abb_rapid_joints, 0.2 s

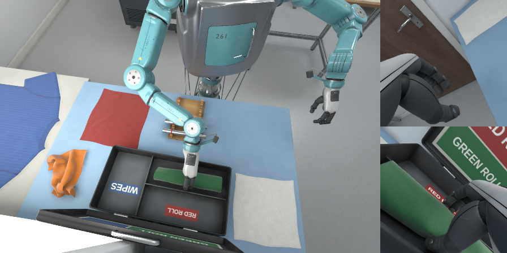R joints 48 33 -62 84 5 -67 77, 598 -253 901, 21 -8 -97, 91 -36 23, 52, tips 16 14 124, 22 80 125, 4 81 125. L joints 37 67 -44 120 44 -64 45, 457 312 992, 0 0 -100, -100 8 0, 34, tips 15 -23 124, 21 -71 126, 4 -71 125. Torso joints 391. Base. Camera 765 -314 1683, -45 12 -89, 19 98 3
T_ROB_R: MoveAbsJ [48.1,33.5,-62.5,84.1,4.8,-67.2,77.3], vmax, fine, tool0;
T_ROB_R: g_MoveTo 52.2;
T_ROB_R: Set_thumb [15.6,13.7,124.5];
T_ROB_R: Set_index [21.5,80.4,125.0];
T_ROB_R: Set_middle [4.2,81.3,125.4];
T_ROB_L: MoveAbsJ [36.7,67.3,-44.1,120.3,43.8,-64.0,45.2], vmax, fine, tool0;
T_ROB_L: g_MoveTo 33.6;
T_ROB_L: Set_thumb [15.3,-22.7,124.5];
T_ROB_L: Set_index [20.9,-71.0,125.7];
T_ROB_L: Set_middle [4.0,-71.5,125.2];
Set_torso [390.7];
Set_base [0.0,0.0,0.0];

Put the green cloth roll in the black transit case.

T_ROB_R: MoveAbsJ [48.6,33.4,-62.0,83.5,8.1,-67.5,75.4], vmax, fine, tool0;
T_ROB_R: g_MoveTo 37.5;
T_ROB_R: Set_thumb [18.5,51.2,113.6];
T_ROB_R: Set_index [20.3,57.2,120.2];
T_ROB_R: Set_middle [4.3,65.6,122.0];
T_ROB_L: Set_thumb [15.4,-22.3,124.5];
T_ROB_L: Set_middle [4.4,-71.1,125.6];
